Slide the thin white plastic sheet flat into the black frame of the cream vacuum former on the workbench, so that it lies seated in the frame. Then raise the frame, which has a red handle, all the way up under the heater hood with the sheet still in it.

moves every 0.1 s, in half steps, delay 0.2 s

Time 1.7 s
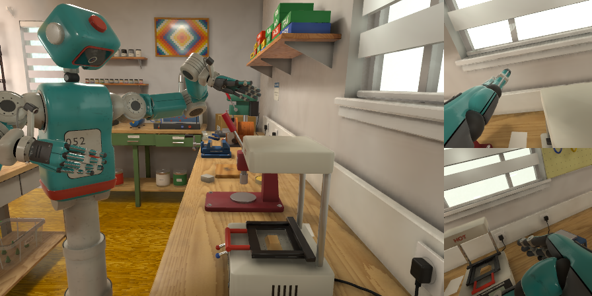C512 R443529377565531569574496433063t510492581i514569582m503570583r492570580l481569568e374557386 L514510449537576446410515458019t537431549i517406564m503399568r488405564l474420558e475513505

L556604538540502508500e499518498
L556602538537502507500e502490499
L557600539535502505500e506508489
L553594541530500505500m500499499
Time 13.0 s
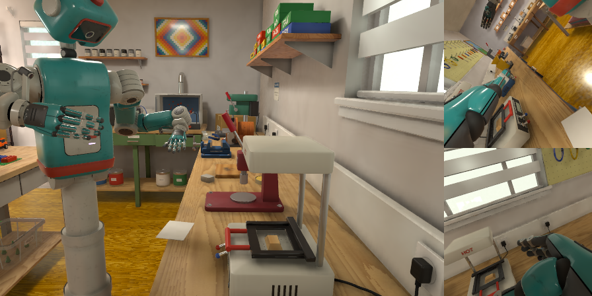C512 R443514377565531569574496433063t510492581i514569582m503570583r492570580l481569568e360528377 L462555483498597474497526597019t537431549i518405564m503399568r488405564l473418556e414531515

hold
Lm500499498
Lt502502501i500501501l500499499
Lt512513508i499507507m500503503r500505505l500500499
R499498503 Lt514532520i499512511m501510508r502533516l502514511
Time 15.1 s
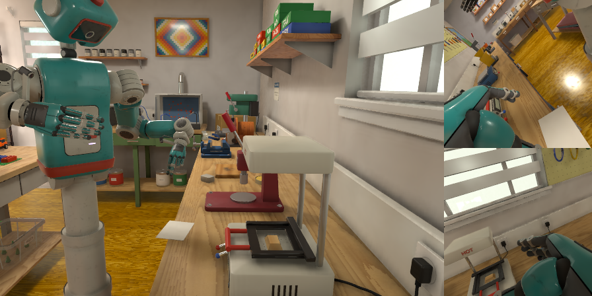C512 R443514377565531569574496433063t510492581i514569582m503570583r492570580l481569568e360528377 L460569480482598488497512599063t510508581i516432582m505430583r494474544l486474540e417534513

L458582487538522519500e523518487
L451582492542528518500
L447580498545532514500
L446576505548538506500
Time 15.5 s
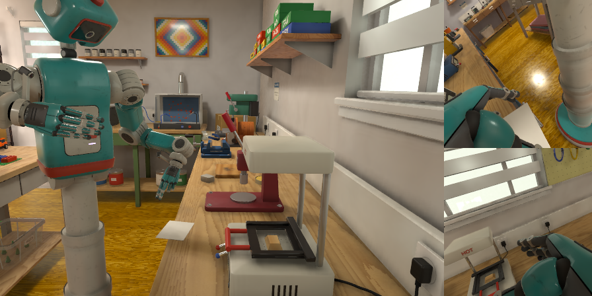C512 R443514377565531569574496433063t510492581i514569582m503570583r492570580l481569568e360528377 L451586478467593516511487599063t510508581i516432582m505430583r494474544l486474540e421538511

L447570513551546499500
L453562521551554492500e526516485
L463554530548560485500e529512486
L476546536545566478500e526512485
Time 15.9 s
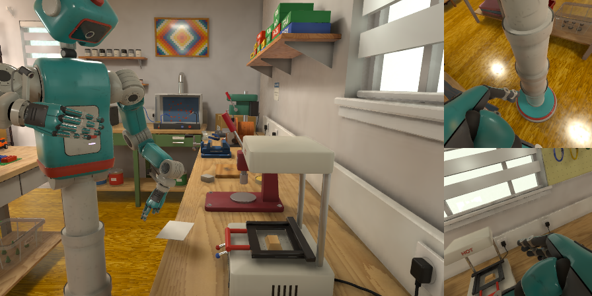C512 R443514377565531569574496433063t510492581i514569582m503570583r492570580l481569568e360528377 L441602480475578557539455580063t510508581i516432582m505430583r494474544l486474540e426542507

L489536537539570469500e522510485
L503528533533574463500e521508487
L514520529525578462500e521508487
L523512519517582461500e521506489
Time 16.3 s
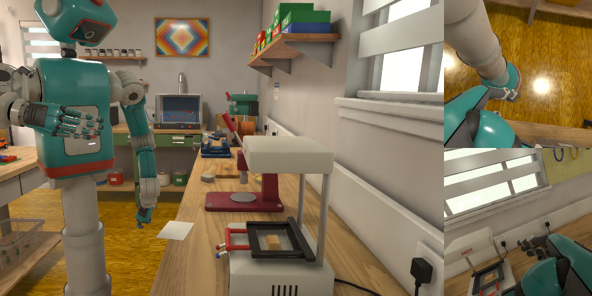C512 R443514377565531569574496433063t510492581i514569582m503570583r492570580l481569568e360528377 L438610487523556580556426536063t510508581i516432582m505430583r494473544l486474540e431545504

L527506508508582460500e520504492
L527502498500582463500e519502494
L524498490495580467500e517500495
L518494486491578471500e518500497
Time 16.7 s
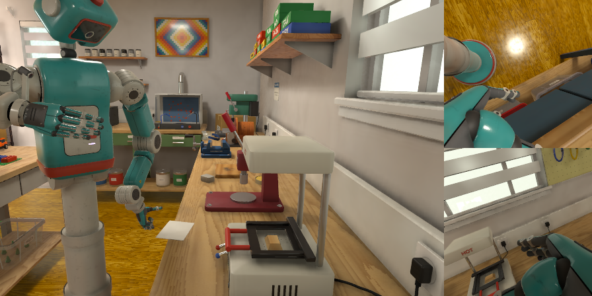C512 R443514377565531569574496433063t510492581i514569582m503570583r492570580l481569568e360528377 L445612490578533554540409497063t510508581i516432582m505430583r494474544l486474540e436546502

L510492481488576475500e516498498
L503492480486570482500e516498498
L494492481486564486500e514498498
L490492485485558491500e513498499
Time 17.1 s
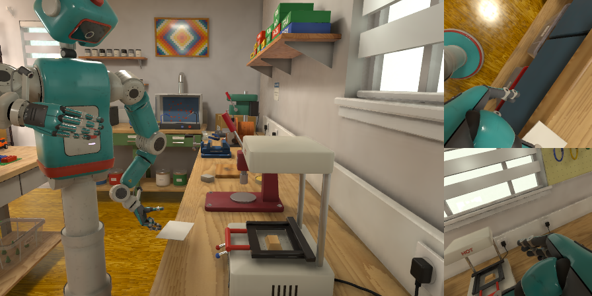C512 R443514377565531569574496433063t510492581i514569582m503570583r492570580l481569568e360528377 L449610484599516500516402488063t510508581i516432582m505430583r494474544l486474540e439546502

L487492488487550494500e513496499
L488492492490542496500e511496500
L488494496491534499500e509496501
L490496497494524500500e507498501
